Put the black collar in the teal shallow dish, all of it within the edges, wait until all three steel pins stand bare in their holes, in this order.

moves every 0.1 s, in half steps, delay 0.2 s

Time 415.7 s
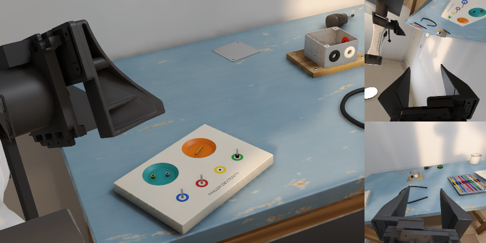C532 R620584422470518594595515527075 L484573369573514567437552558075

hold
L504502507497500506500
L514506517491498517500
L523510536489498527500
L533516554491498531500
L538526569489498532500
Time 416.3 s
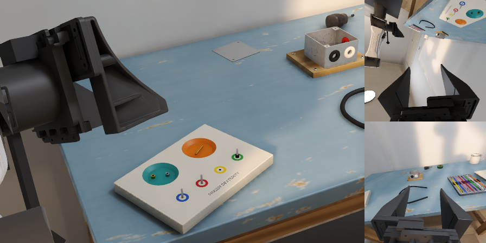C532 R620584422470518594595515527075 L486574371572522566433549556075

L545536579489496532489
L550544582491496534500
L553554579491498534489
L554562573491498534500
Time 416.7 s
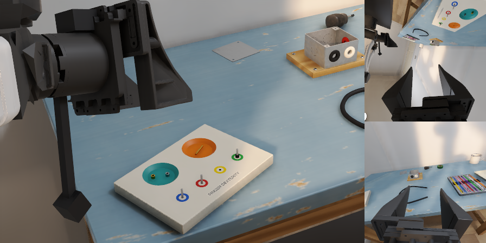C532 R620584422470518594595515527075 L493579383565539566424539552064

L552562569489498532489
L549564569489498532500
L547568569489498532489
L542574565489498532500
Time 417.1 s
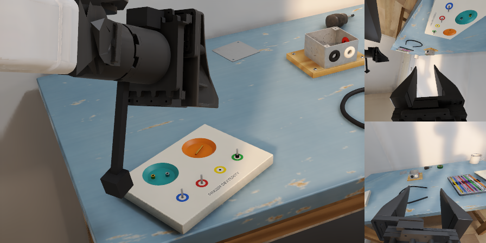C532 R620584422470518594595515527075 L502590395555555563417526549042

L538580557487498532489
L533574549485498534500
L527564543487498532500
L522550534488500531500
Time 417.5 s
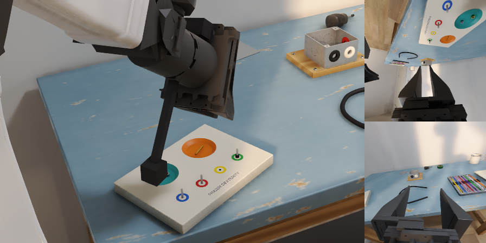C532 R620584422470518594595515527075 L508602406541569560412513546020

L518540527489500529500
L515530522492500521500
L514520520
L510512516
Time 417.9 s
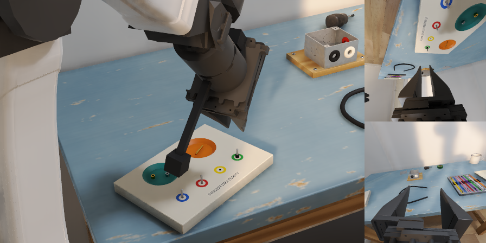C532 R620584422470518594595515527075 L511609411529578556411501545020

L507508510501500501500
hold
hold
hold
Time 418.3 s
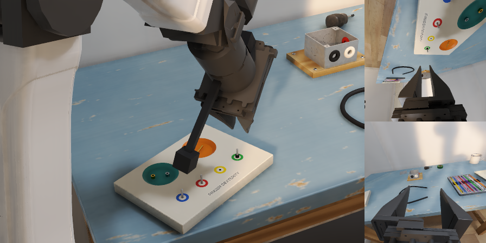C532 R620584422470518594595515527075 L513610413528578556410500544020

L500508500
L497516508497500500500
L495524515494498500500
L494530522
L494532525496498498500
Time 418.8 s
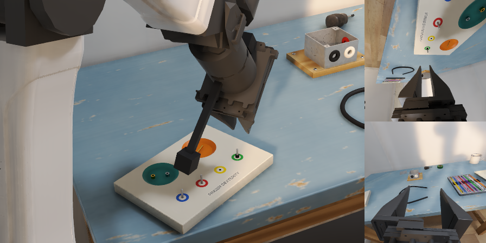C532 R620584422470518594595515527075 L512613414528579555410501544020

L495534521496498498500
L498536516494498497500
L498538507493498498500
L496540501493498498500
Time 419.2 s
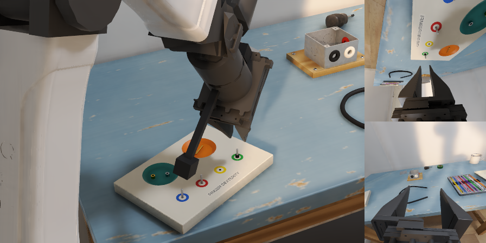C532 R620584422470518594595515527075 L511618417527581553410503543020

L496534498
L497526500
L497518500
L499512501
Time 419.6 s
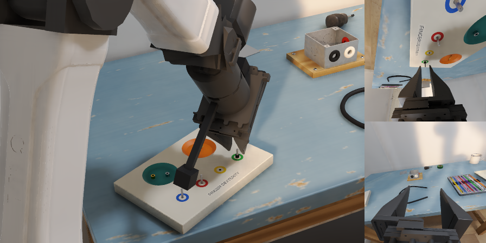C532 R620584422470518594595515527075 L511624417527582551409504542020

hold
hold
hold
L500510503499498499497
L501514504
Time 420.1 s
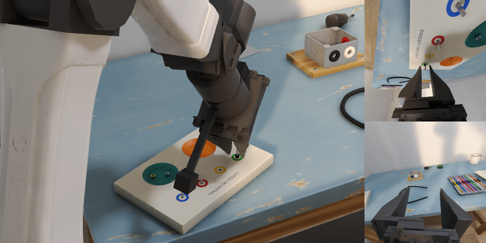C532 R620584422470518594595515527075 L511625417527582550409504542020

L501514504
L500508506500500500497
hold
L499508501500500500497
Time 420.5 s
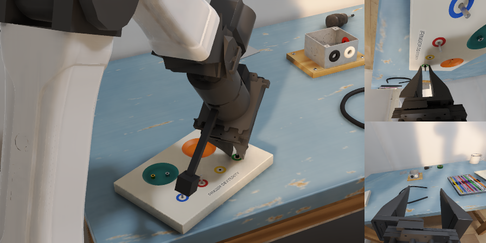C532 R620584422470518594595515527075 L511626417527582550409504542014

L499508501
L496508501497498500497
hold
L499508499499500501497
